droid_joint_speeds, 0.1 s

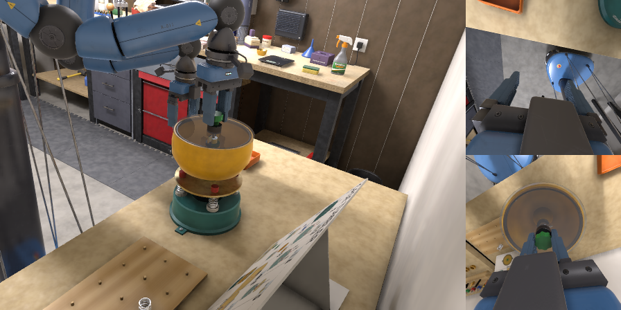R joints -42 42 66 0 -108 -124, 517 175 269, 1 0 -100, 24 97 0, 32. L joints 34 -15 122 0 -107 -34, 291 358 142, 0 0 -100, 0 -100 0, 94. Torso joints 845. Camera 904 -464 572, -40 79 -47, 85 51 12

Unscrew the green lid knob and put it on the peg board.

[0.01, 0.00, 0.00, 0.02, 0.00, -2.00, 1.00, 0.00, 0.00, 0.00, 0.00, 0.00, 0.00, 0.00, 0.000]
